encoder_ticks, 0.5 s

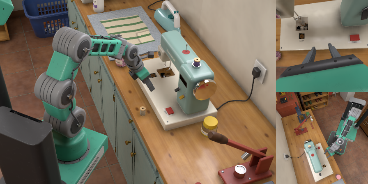R joints 7 -8 36 102 13 26 20, 537 -130 98, 36 -25 -90, -57 -82 0, 52. Torso joints 537. Camera -733 -633 1302, 68 29 -68, 42 -91 2
2129,1953,2456,3213,2195,2345,2271,52,537

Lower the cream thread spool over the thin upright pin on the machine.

2249,1750,2466,3440,2093,2299,2116,52,537
